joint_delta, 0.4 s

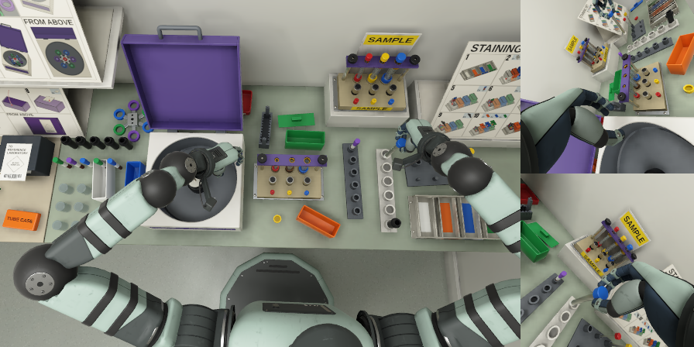R joints 146 48 51 107 62 -5 -34, 524 -261 241, 0 1 -100, 100 1 0, 17, tips 12 22 104, 21 52 106, 6 52 105, -8 36 48. L joints 147 54 53 120 47 -19 -61, 447 168 225, -1 0 -100, -69 72 1, 36, tips 12 -15 104, 20 -63 106, 5 -64 106, -8 -34 55. Torso joints 667. Base. Camera 228 81 1036, 25 1 -97, 4 -100 0

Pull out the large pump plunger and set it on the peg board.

R489616427428456512318486t500508498i499497499m500497499r500500500 L406389513389401438399499t500500500i500500500m500500500r500500500 B500500500
